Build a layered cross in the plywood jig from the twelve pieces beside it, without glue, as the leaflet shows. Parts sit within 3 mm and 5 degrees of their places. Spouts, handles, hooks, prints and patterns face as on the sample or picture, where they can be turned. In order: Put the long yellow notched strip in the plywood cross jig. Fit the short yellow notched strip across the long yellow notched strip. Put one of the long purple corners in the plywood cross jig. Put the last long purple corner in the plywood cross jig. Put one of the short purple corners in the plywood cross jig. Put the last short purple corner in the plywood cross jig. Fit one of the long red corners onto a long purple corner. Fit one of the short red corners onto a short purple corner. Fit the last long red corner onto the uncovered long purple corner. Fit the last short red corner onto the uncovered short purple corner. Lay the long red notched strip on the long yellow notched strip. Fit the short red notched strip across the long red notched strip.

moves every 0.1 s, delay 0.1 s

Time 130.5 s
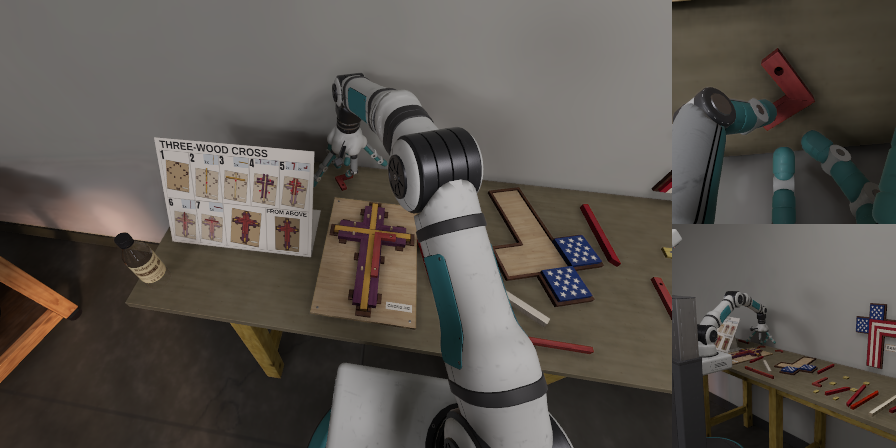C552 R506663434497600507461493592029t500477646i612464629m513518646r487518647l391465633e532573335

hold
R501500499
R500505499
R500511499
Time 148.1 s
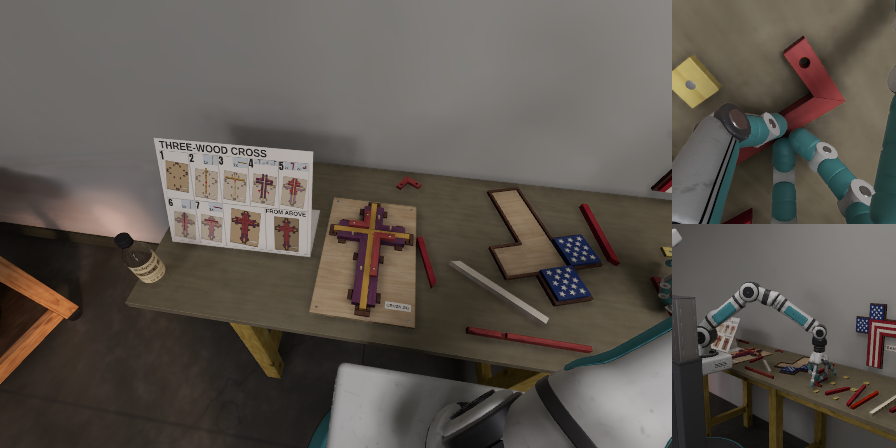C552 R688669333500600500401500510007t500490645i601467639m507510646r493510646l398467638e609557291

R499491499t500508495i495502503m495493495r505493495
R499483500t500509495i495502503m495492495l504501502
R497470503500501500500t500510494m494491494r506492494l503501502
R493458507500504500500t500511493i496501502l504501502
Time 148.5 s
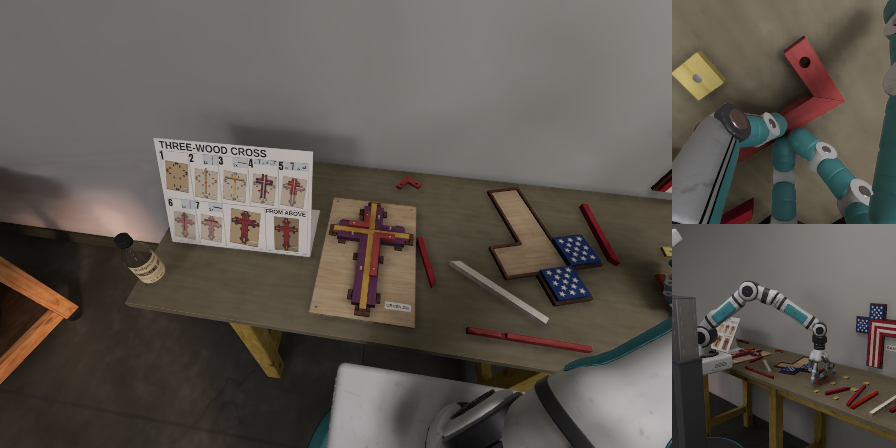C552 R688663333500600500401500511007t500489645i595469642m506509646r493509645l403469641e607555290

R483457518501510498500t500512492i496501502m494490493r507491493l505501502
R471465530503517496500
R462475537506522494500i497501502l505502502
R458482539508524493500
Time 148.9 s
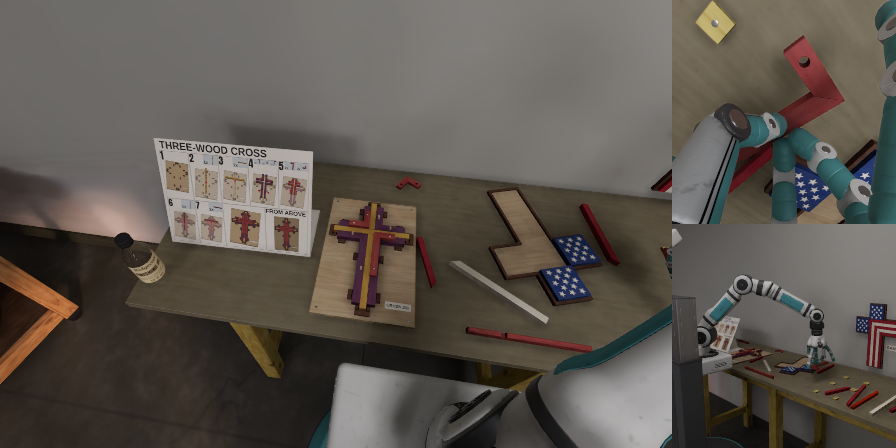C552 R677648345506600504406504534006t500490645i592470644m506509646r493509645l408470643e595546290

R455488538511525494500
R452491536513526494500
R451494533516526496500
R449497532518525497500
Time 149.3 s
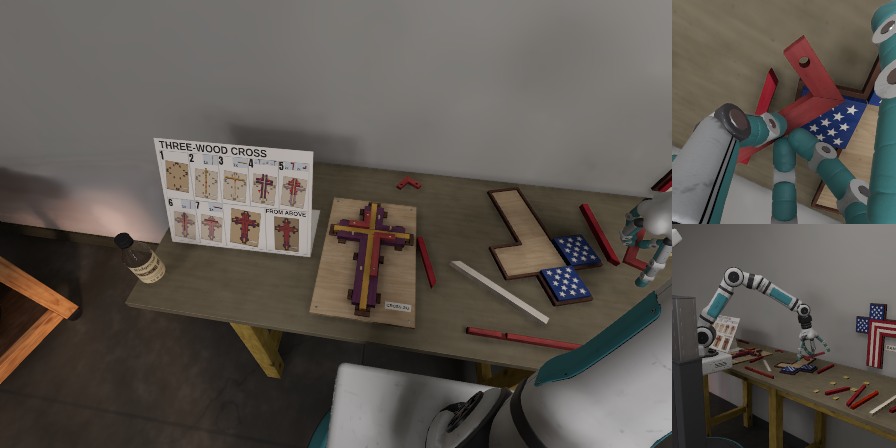C552 R657644361519597518426502567006t500490645i590471645m506509646r494509645l410471644e580537287

R448499529519524500500
R447500527520524502500
R447500524520524505500
R446499522520523508500
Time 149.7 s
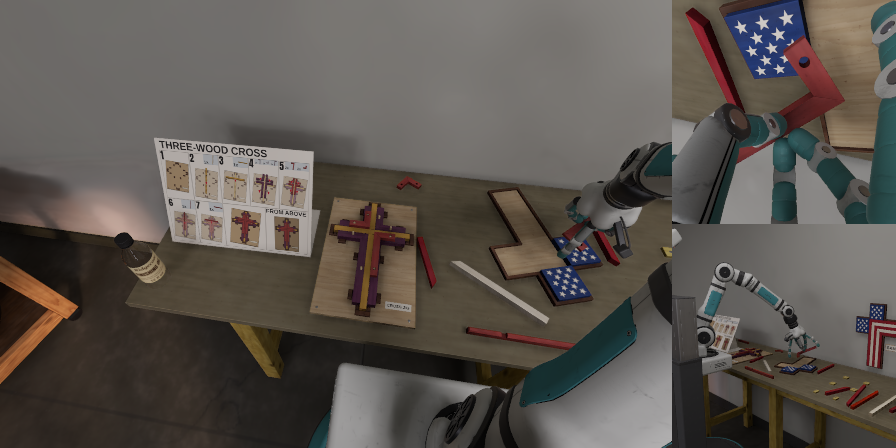C552 R635644374527589536454479586006t500490645i590471645m506509646r494509645l410471644e567532282

R445499520519522512500
R444500517518522514500
R443499515515522517500
R443499512513521520500
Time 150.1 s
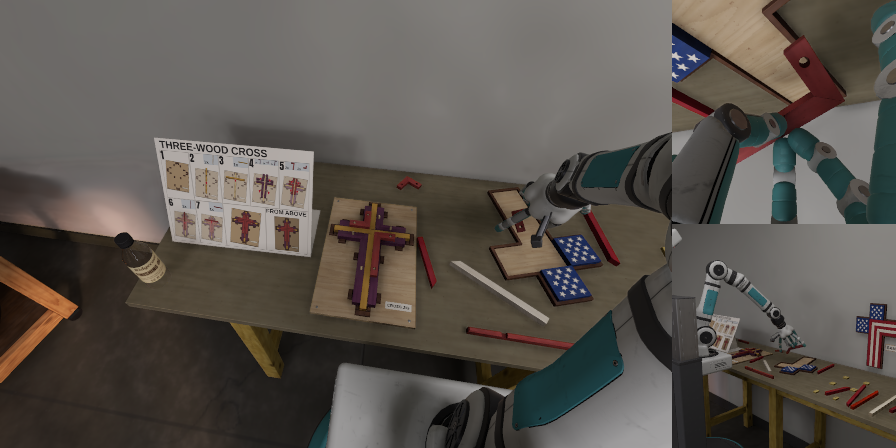C552 R610644382525583550491451586006t500490645i590471645m506509646r494509645l410471644e560530278

R443499510510521521500
R443499507507522522500
R443499504503522523500
R444499501499521524500
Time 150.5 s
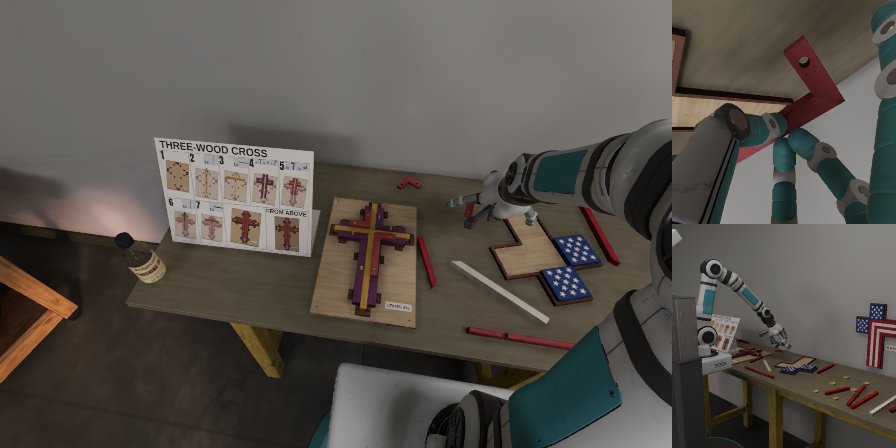C552 R585643385515584552535446576006t500490645i590471645m506509646r494509645l410471644e555529274

R446499499496522523500
R447499497493522521500
R449499495490523519500
R450498493488524518500
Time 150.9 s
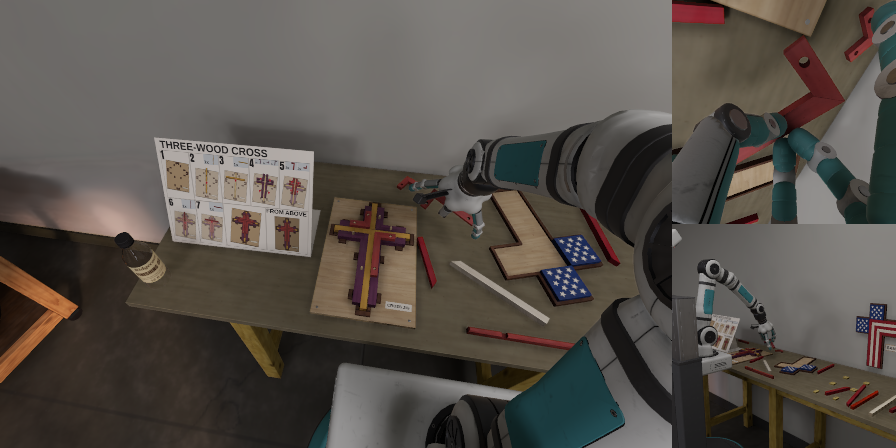C552 R562643383505591541572468562006t500490645i590471645m506509646r494509645l410471644e552529274

R451499490486524516500
R452499488485525513500
R453498486484526510500
R453499483484527507500
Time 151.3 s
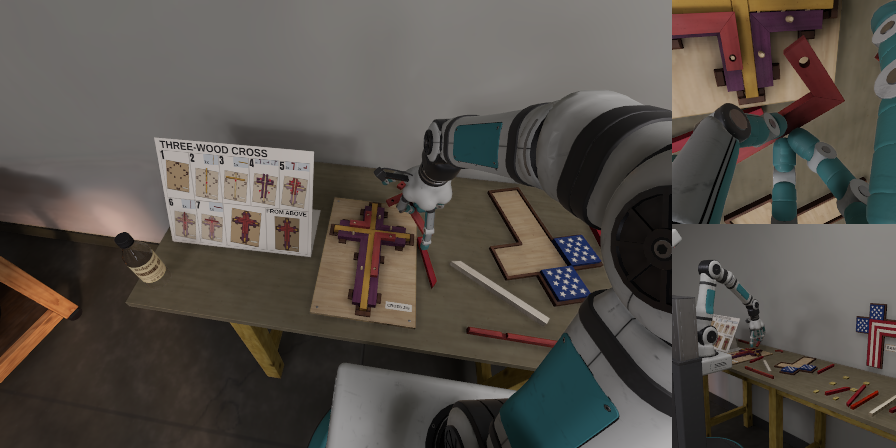C552 R541644378499598521594494533006t500490645i590471645m506509646r494509645l410471644e550529278

R453503481485528505500
R455508479487528503500
R462518479490524501500
R472529482494519500500
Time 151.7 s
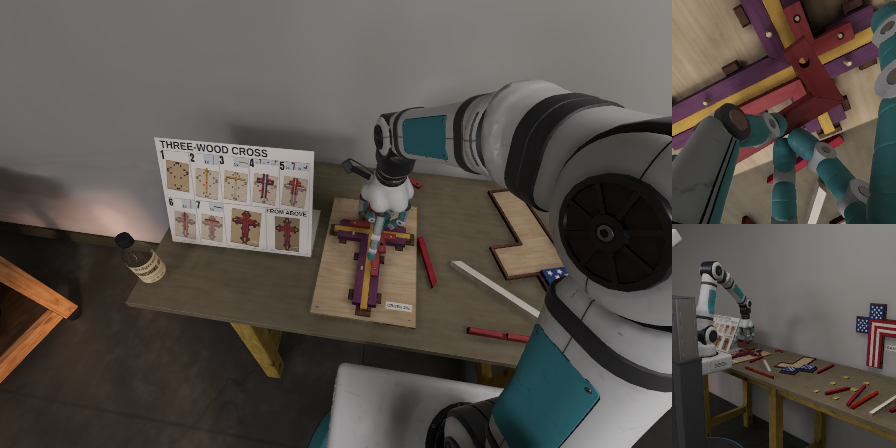C552 R522648369500600502600501495006t500490645i590471645m506509646r494509645l410471644e545531284

R484530489497512501500
R495524496
R501514499
hold
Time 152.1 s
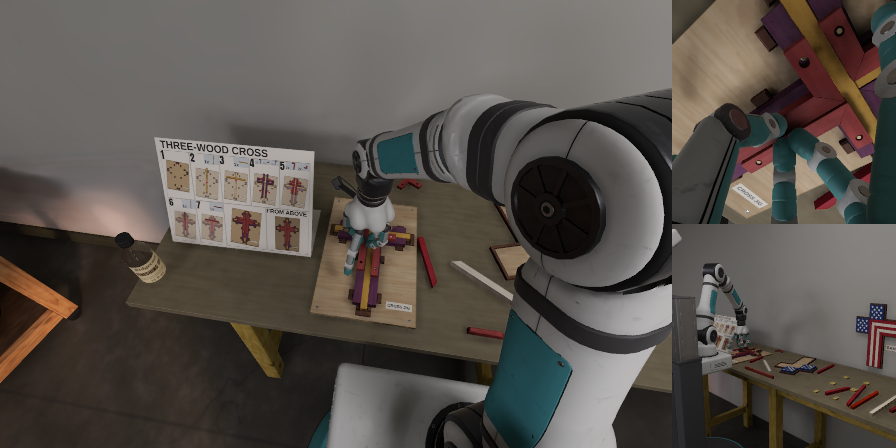C552 R517659366499600500599501484006t500490645i590471645m506509646r494509645l410471644e542533289

R501499499
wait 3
R501499499
R502499499
hold
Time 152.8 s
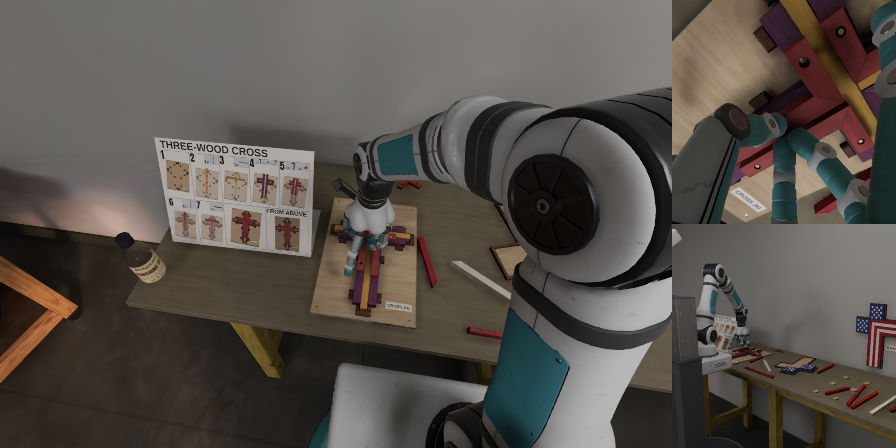C552 R517659366499600500599501484006t500490645i590471645m506509646r494509645l410471644e542533290

R502499499
hold
hold
R501501499
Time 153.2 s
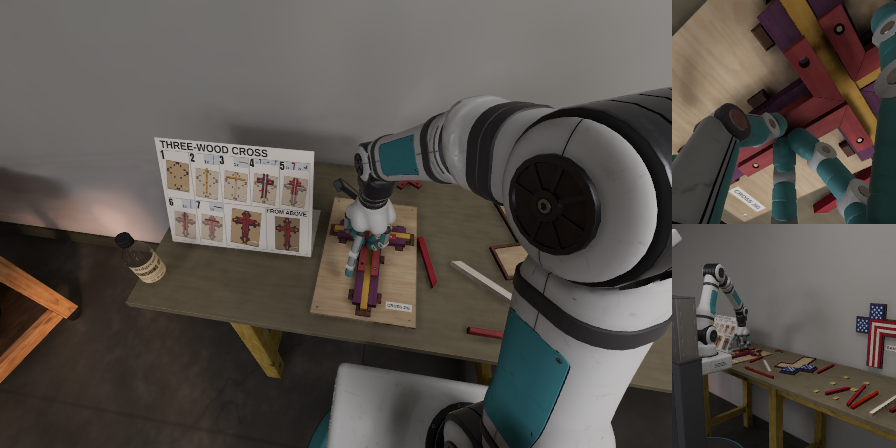C552 R518659366499600500599501484006t500490645i590471645m506509646r494509645l410471644e542533289

R501502499500499500500
R501503499
R501503499
R501503499
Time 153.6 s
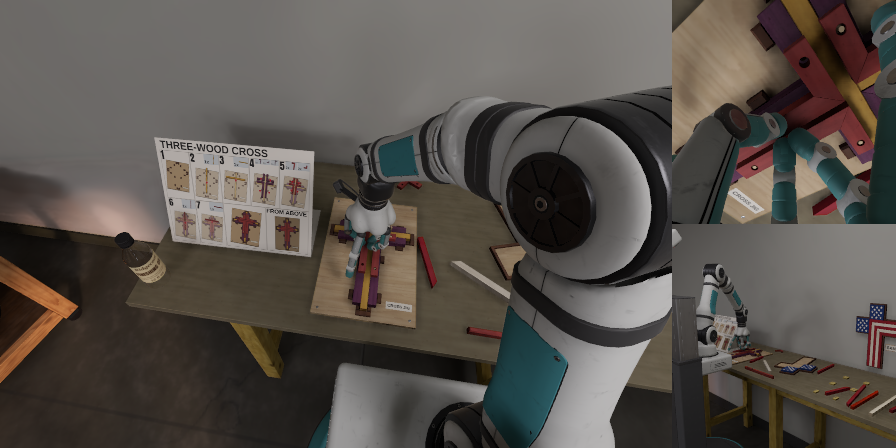C552 R518660366499600500599501485006t500490645i590471645m506509646r494509645l410471644e542533290

R501504499
R501504499
R501504499
R500503499
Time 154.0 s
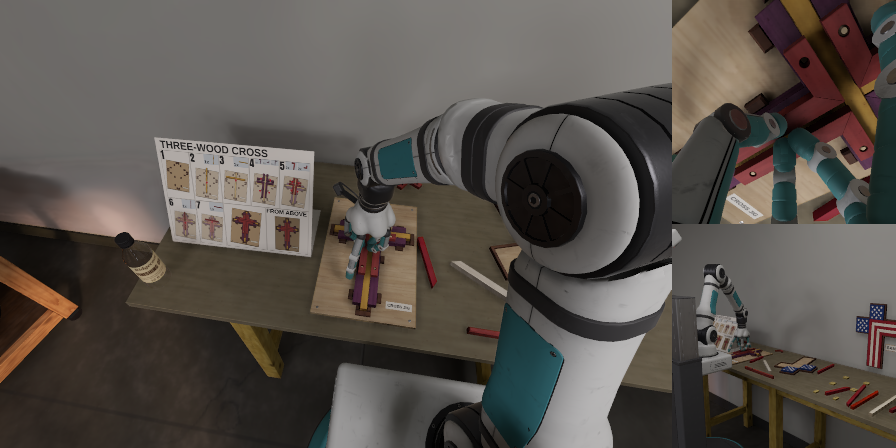C552 R518662366499600500599501485006t500490645i590471645m506509646r494510645l410471644e542534292

R500502499
hold
R501501499
hold
hold
R501499499
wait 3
Rt500511493i500500499m494491494r506492494l499500500
Rt500505496i508497495m497496496r503496497l492497496
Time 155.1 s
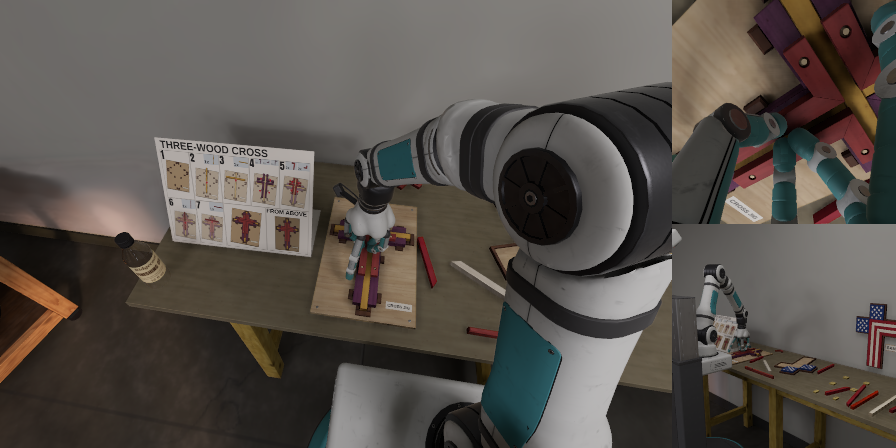C552 R518663366499600500599501485006t500489645i590471645m506509646r494509645l410471644e542534292

Rt500497500i515495491m502502500r498502500l483494490
Rt500494501i518494489m504505501r496504501l484494489
Rt500493503i514495489r497505502l488496491
Ri509497492l491497492
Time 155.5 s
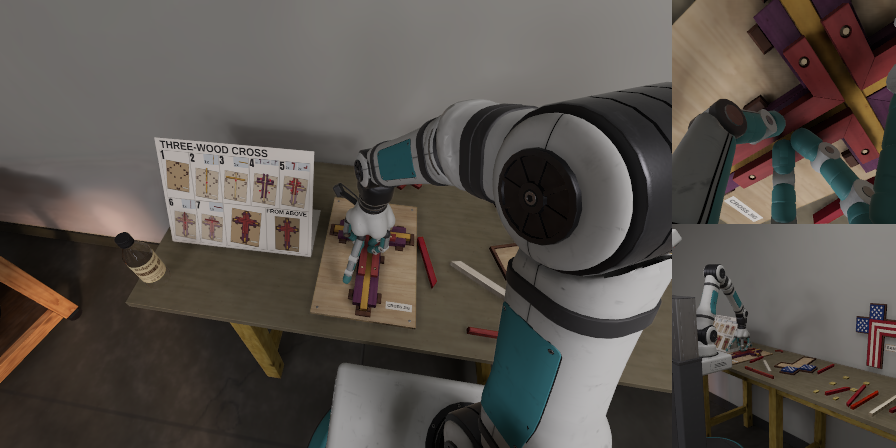C552 R518663366499600500599501485015t500484646i607465634m509512646r491512646l393465634e542534292

Rt500497501r499502501l494498495
Rt500500499m501502501
Rt500501499
Rr498502501
Rr498503501
R501497499m502503502
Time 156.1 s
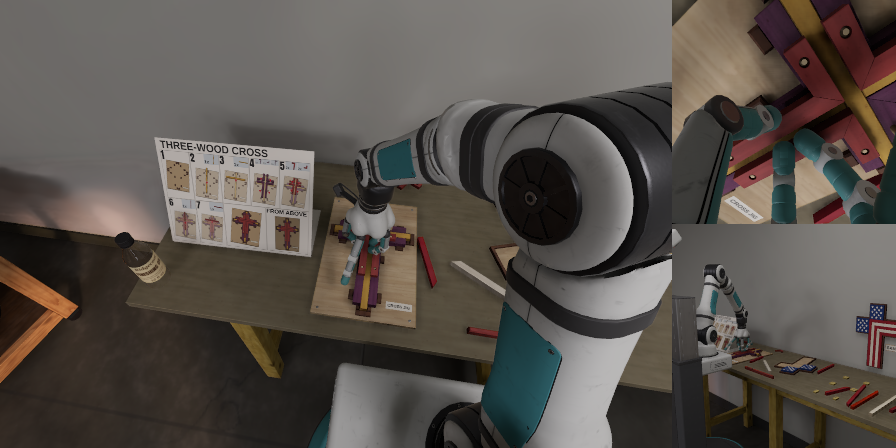C552 R518663366499600500599501485017t500483646i612463629m509513646r490513646l387463629e542534292

R501489499
R503478502501498501500m501502501
R507466509504495501500m500500499r500499500
R513462517509492501500t500496500m501502499r499502500
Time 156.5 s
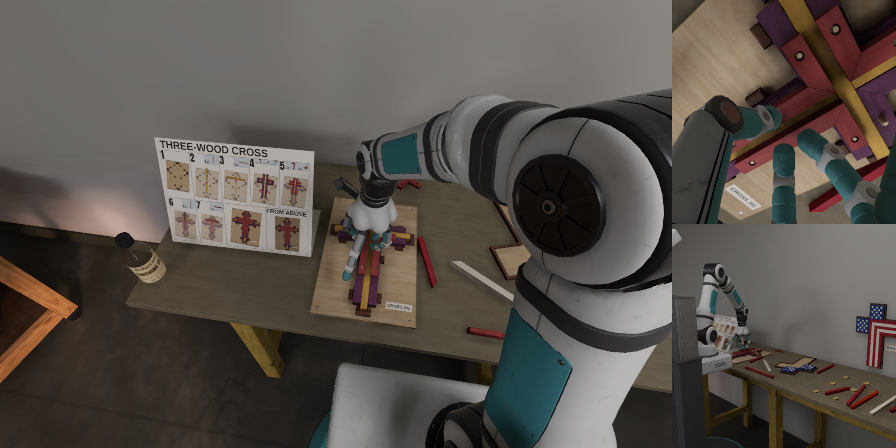C552 R519654368498600502599502489020t500483646i612463629m511515647r489515647l387463629e544532287

R520470526518487501500m502502500r498502500
R524481531524484500500t500496500
R525489532527484498500
R526493535527484495500
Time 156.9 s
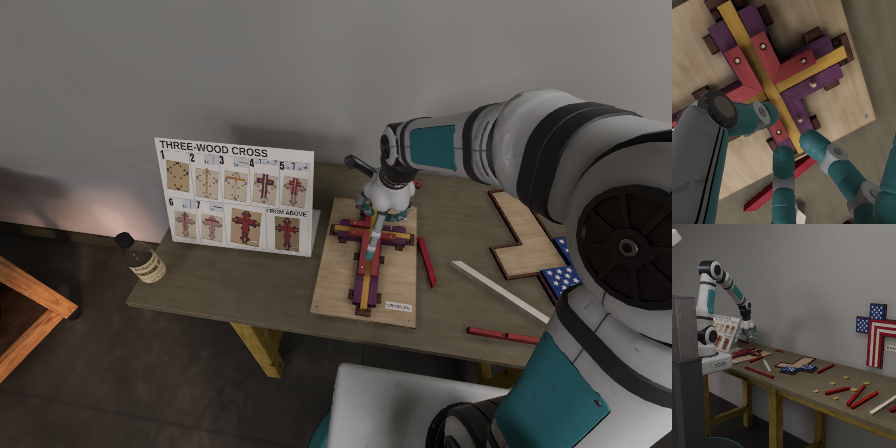C552 R528645382494594532599502511027t500479646i612463629m513517647r487517647l387463629e548529278

R529496539524483491500m500501500
R531498544516481487500
R532500548503481485500
R532502548491482485500
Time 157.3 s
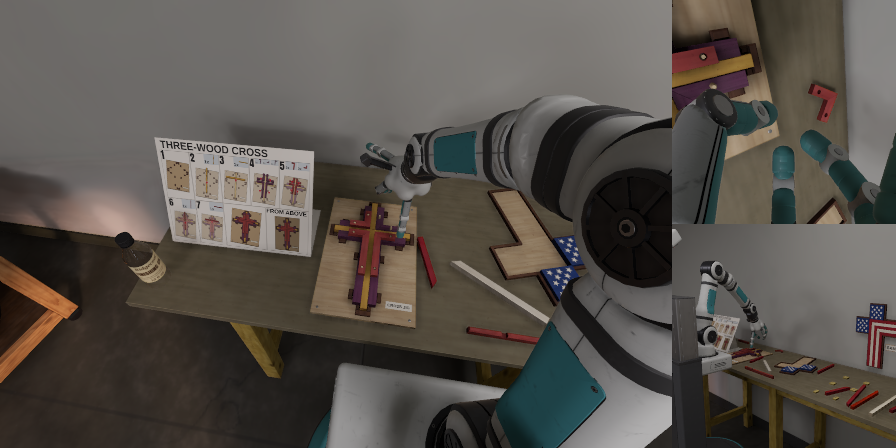C552 R541643401497586551591482536027t500478646i612463629m513517647r487517647l387463629e549531286

R529504543483484487500
R525506537479486490500
R522508533479487493500
R520510530480487495500
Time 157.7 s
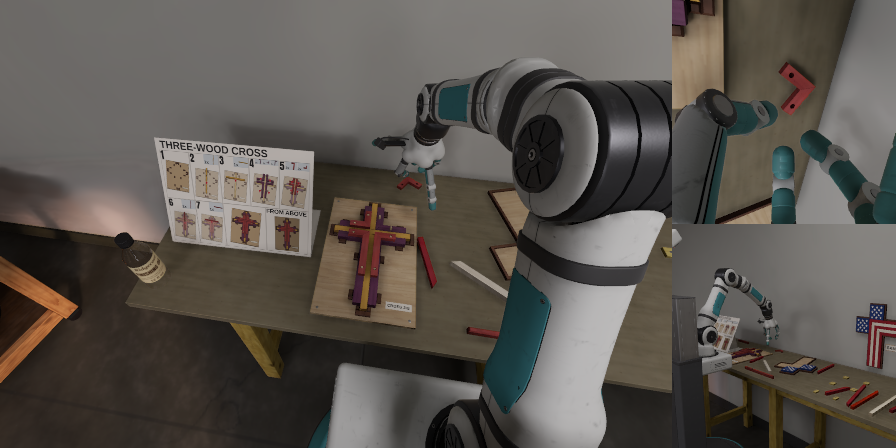C552 R552647418503597524577483561027t500478646i612463629m513518647r487517647l387463629e551543310

R518516526483488496500
R515529522488491498500
R511535515494494499500
R505530506
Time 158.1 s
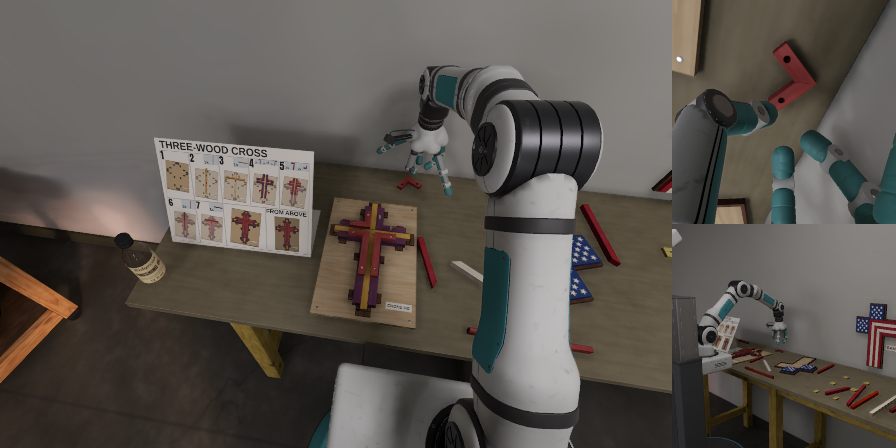C552 R558659426504600505567494574027t500478646i612463629m513518647r487517647l387463629e553560328

R501518500
R500507499
hold
R501499500500500500500
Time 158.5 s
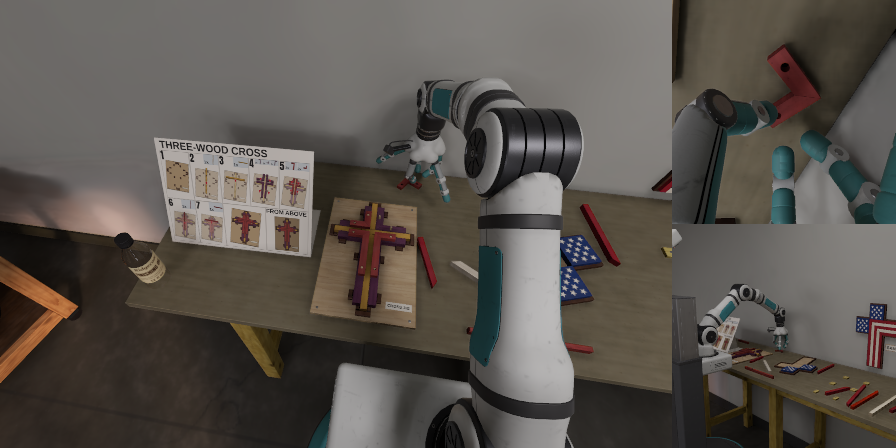C552 R558664427505600505566493574027t500478646i612463629m513518647r487517647l387463629e553561329

R501499499
hold
hold
R500505499
R500511499
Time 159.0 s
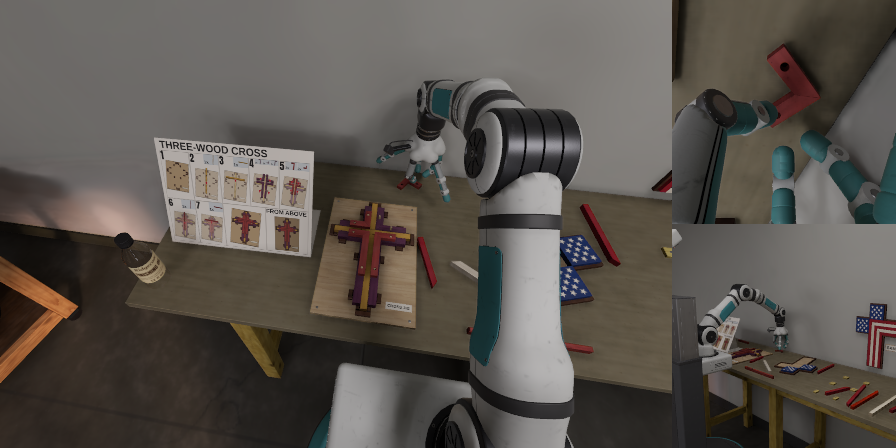C552 R558664427505600505566493574027t500478646i612463629m513518647r487517647l387463629e553562330

R500512499
R501509500
R501506499
R501504499
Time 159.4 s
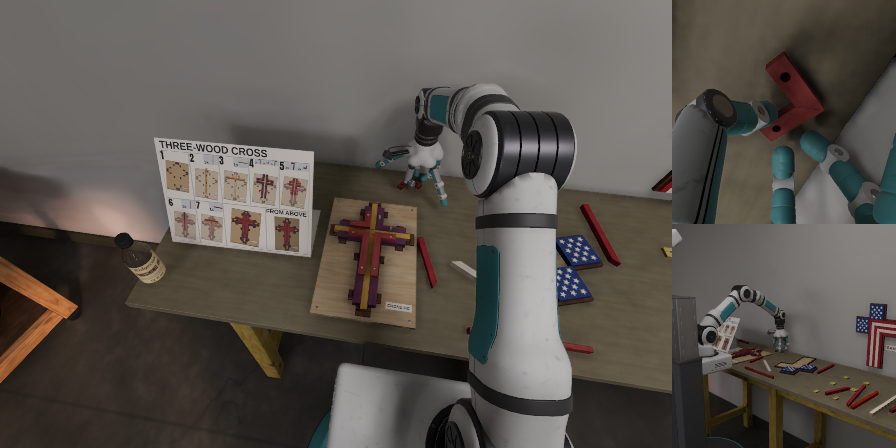C552 R558669427505600505566493575027t500478646i612463629m513518647r487517647l387463629e553564331

hold
hold
Rt500501501m499498500r502498500
Rt500504501m497495500r504496500
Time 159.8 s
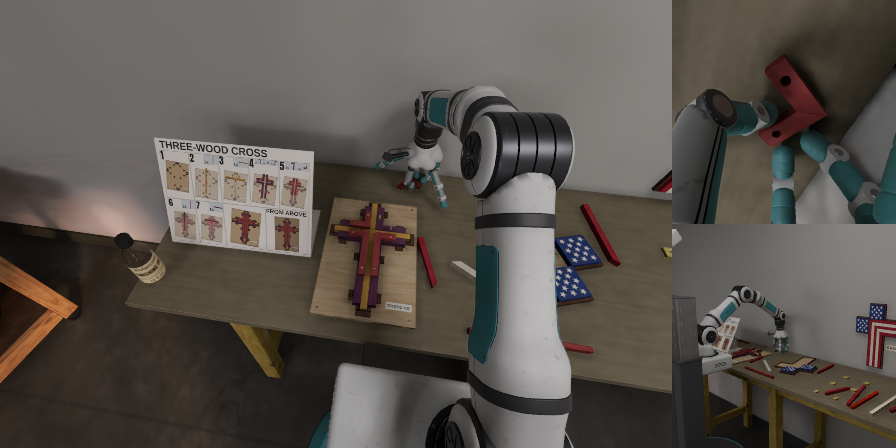C552 R558670427505600505566493574027t500478646i612463629m512517647r487517647l387463629e553564331

Rt500505500
Rt500506500m496495500r504495500
Rt500506500m496495500r503495500
Rt500503500m496495500r503495500
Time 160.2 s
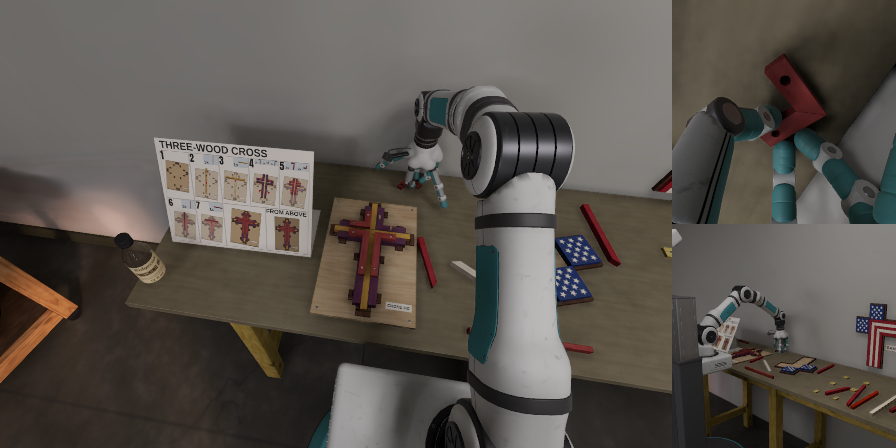C552 R558670427505600505566493574015t500484648i612463629m509512648r491512648l387463629e553564331

Rt500504497i500500501m498496497r502496497l501500501
Rt500509494i497501503m496493494r504493494l505502504
Rt500507496i495502504m499496497r502496497l506502505
Ri494502505m500498499r501498499l506502505
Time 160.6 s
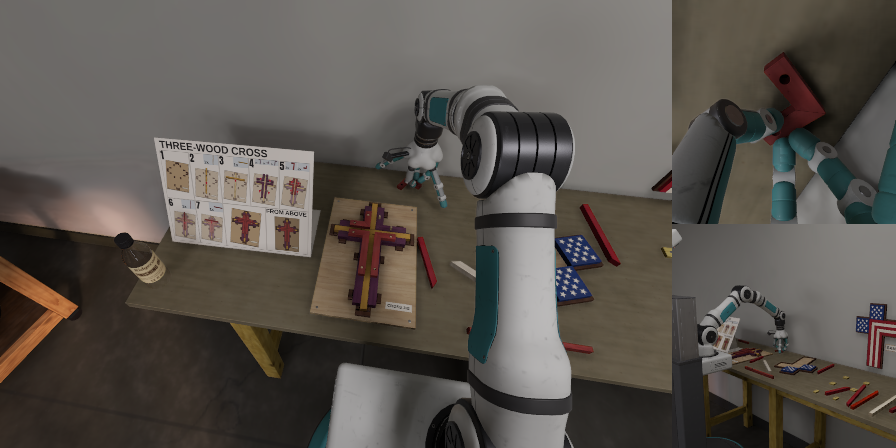C552 R558669427505600505566493574007t500489644i610464632m507509646r493509645l391465632e553564331

Ri495502504m498498498r502498498
Rt500502499i496501503m497497498r502497498l504501503
Rt500503498i496502503m497496497r503496497l505502504
Rt500504498i496502503r503495497l505502504
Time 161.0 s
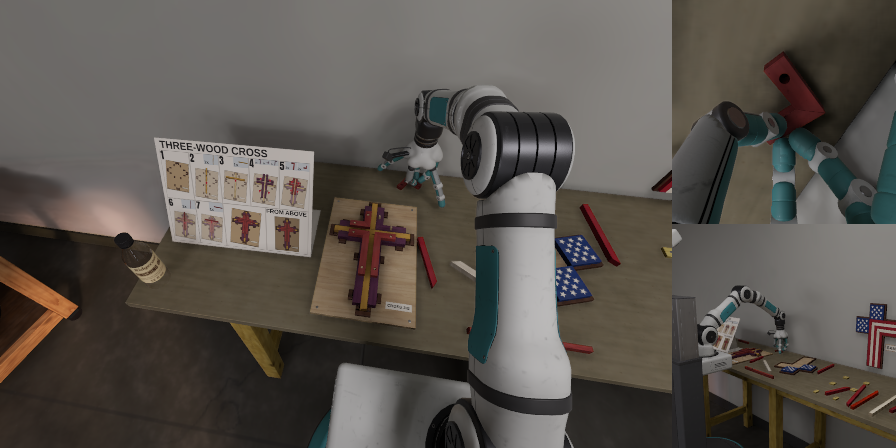C552 R558669427505600505566493574007t500489644i604466636m507510646r493510646l396466636e553564331

R501499499t500505497i496502503m496495496r504495496l505502504
R501497499i496501503m496494496r504494496l505501503
R501491499t500506496i495501503
R501482498501499500500t500507495i495501503m495493495r505493495l503501502
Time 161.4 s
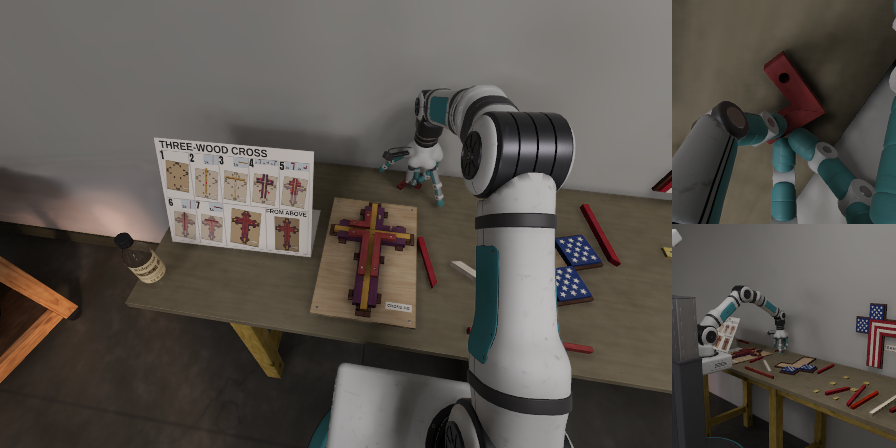C552 R558668427505600505566493574007t500489644i599468639m507509645r493509645l402468641e553563331

R501468496501497500500t500508495i495502503m495493495r505493495l504502502
R502458493502493500500t500509495i495502503m494492495r506492495l504502502
R505462485506485499500t500510494i495502503m494492494r506492494l504501502
R508472477511478497500t500511494i496501502r506491494l504501502
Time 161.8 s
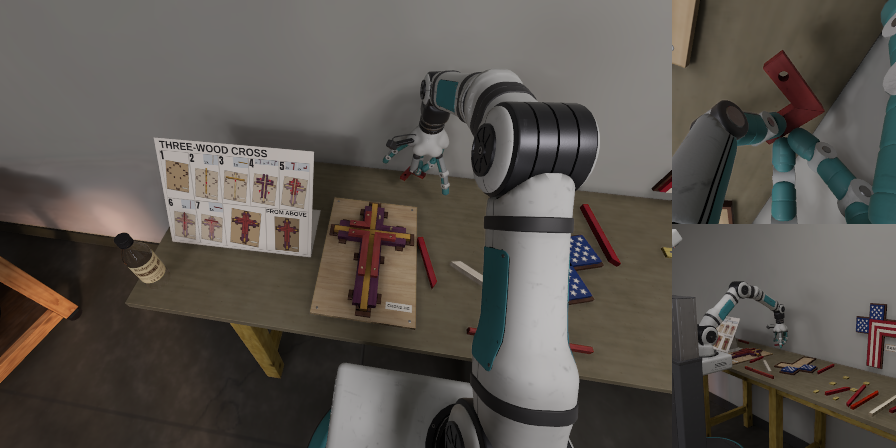C552 R559654424504599510557489582006t500489645i594470643m506509645r494509645l407470643e553554322

R508481475515475495500i496501502m494492494
R508487475516475494500
R508491475516476492500
R508492476516477491500
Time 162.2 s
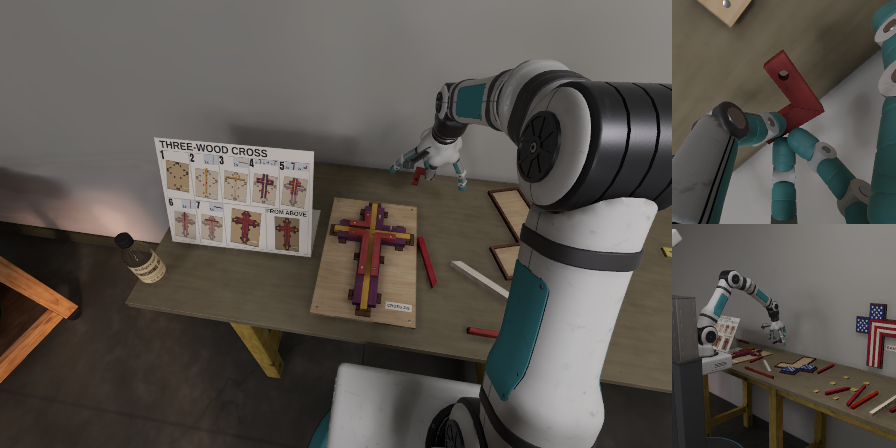C552 R562647415505594535522465591006t500489645i590471645m506509645r494509645l409470644e554539304

R508493475515477489500t500511493r506492494l502501501
R508494474513478487500
R508494475510479486500
R507495477506480487500
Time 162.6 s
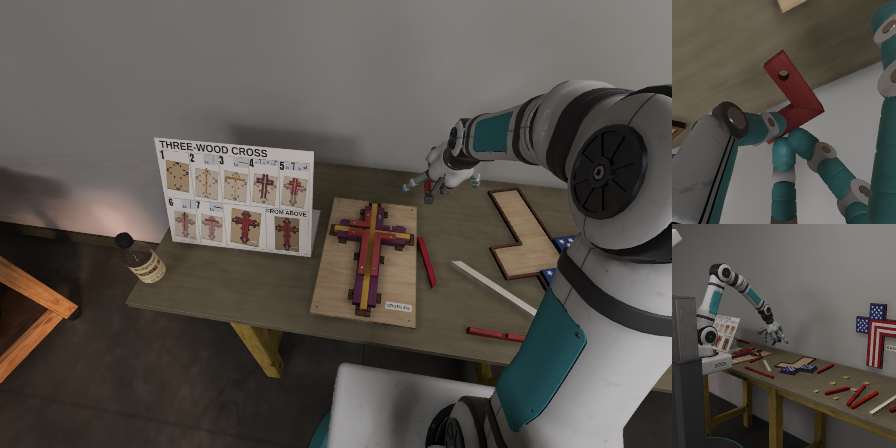C552 R565645405506584555484447583006t500489645i590471645m506509645r494509645l411471645e554532289

R506497482502484490500
R505498488500490493500
R503499494500495496500
hold
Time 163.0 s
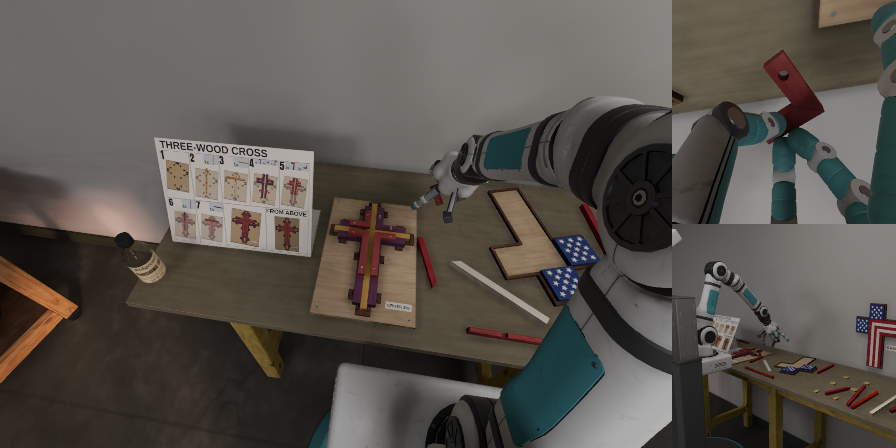C552 R567644400506582557464448577006t500489645i590471645m506509645r494509645l411471645e554531283

hold
B500501500
B501507500
B504520500
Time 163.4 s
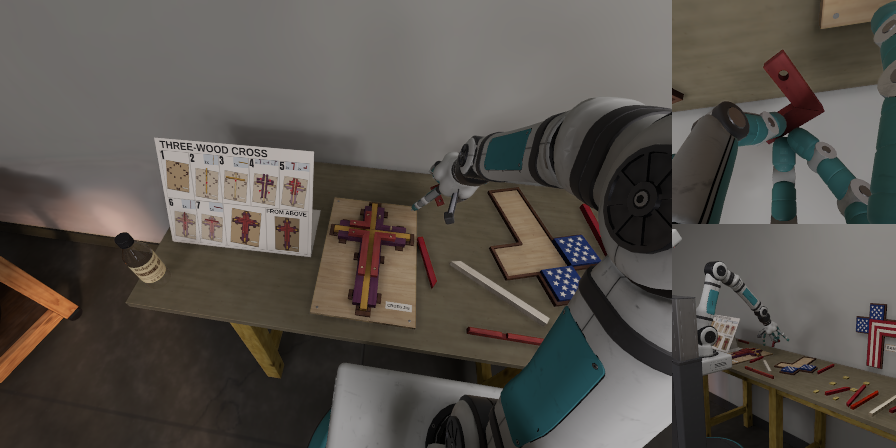C552 R567644400506582557464448577006t500489645i590471645m506509645r494509645l411471645e553531284

B507534500
B510546500
B511555500
B512559499
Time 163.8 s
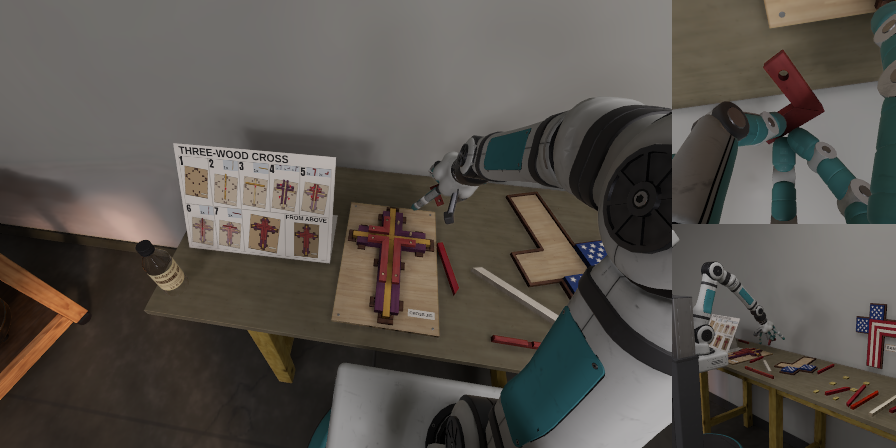C552 R567644400506582557464448577006t500489645i590471645m506509645r494509645l411471645e554531284

B512559499
B511555500
B509548500
B507537500
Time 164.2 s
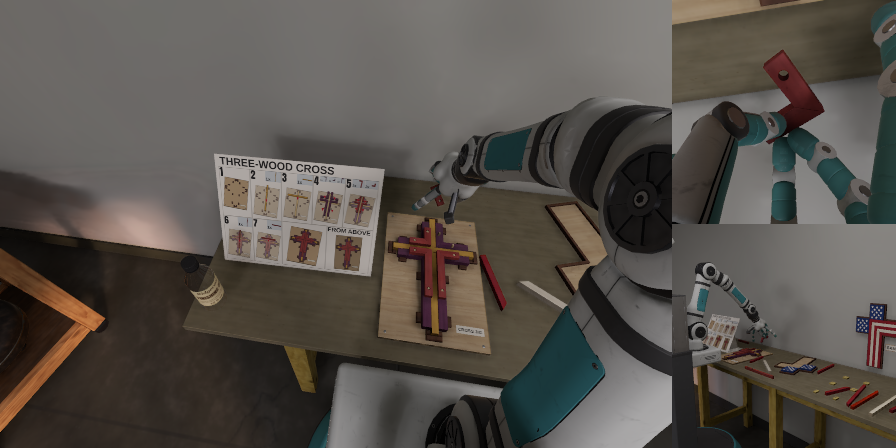C552 R568644400506582557464448578006t500489645i590471645m506509645r494509645l411471645e555531283

B505524500
B502511500
R502499498
hold
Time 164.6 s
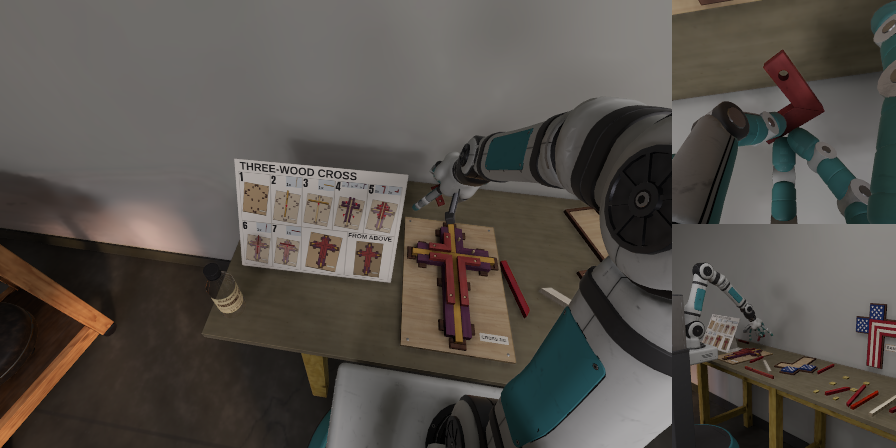C552 R568644399506582557464448578006t500489645i590471645m506509645r494509645l411471645e555531283

hold
hold
hold
hold
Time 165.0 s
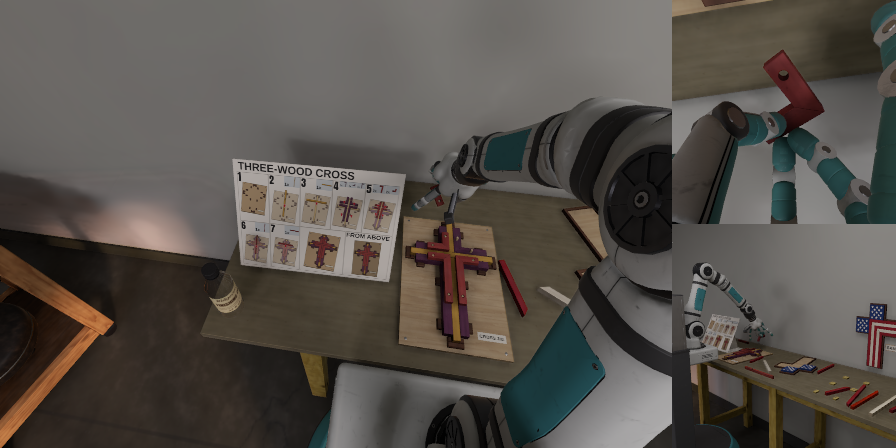C552 R567644400506582557464448577006t500489645i590471645m506509645r494509645l411471645e554531283

hold
R502499495499497498500
R503498491498492495500
R505498485495487492500
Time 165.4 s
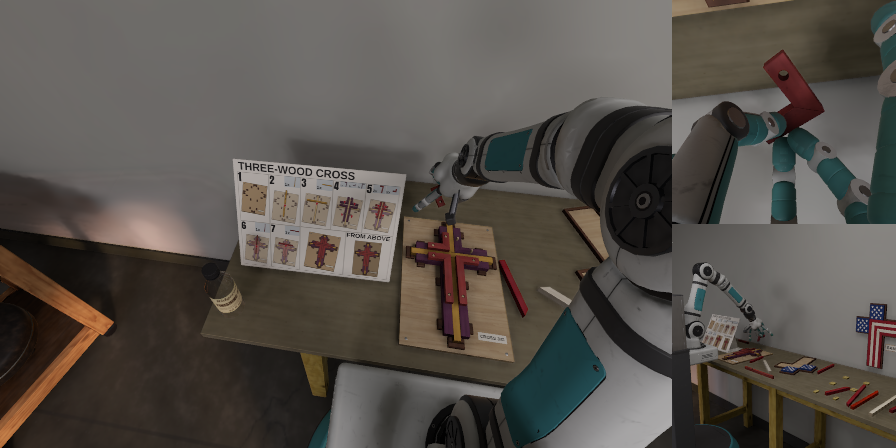C552 R568644398506582557458451576006t500489645i590471645m506509645r494509645l411471645e554530282

R506498481492483490500
R506498479488481489500
R506499479484479489500
R506501480482478491500
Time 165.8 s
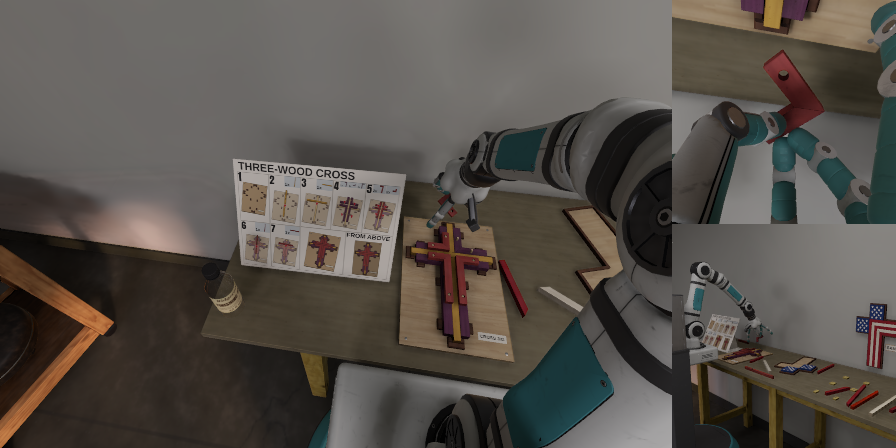C552 R570644390505590543431472567006t500489645i590471645m506509645r494509645l411471645e554530279

R506502481481479493500
R506503481481479495500
R506504482481478497500
R506506481481477499500
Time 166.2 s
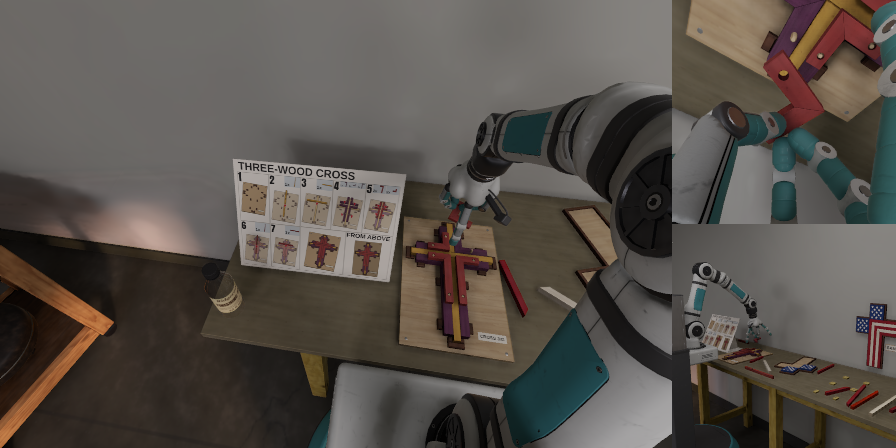C552 R572646381503598518411494545006t500489645i590471645m506509645r494509645l411471645e555531284

R506510481483477500500
R505518482487480500500
R504526485492484500500
R502525491496491500500
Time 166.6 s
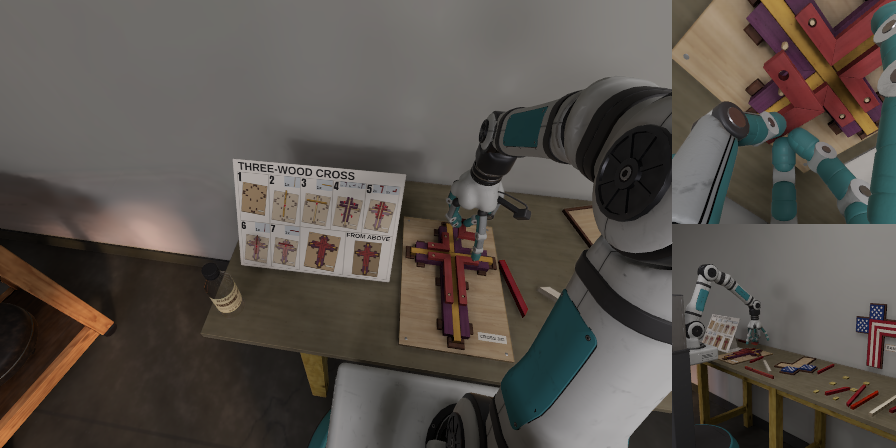C552 R574653373501600498401501517006t500489645i590471645m506509645r494509645l411471645e557533291

R501520496
R500511499
hold
hold
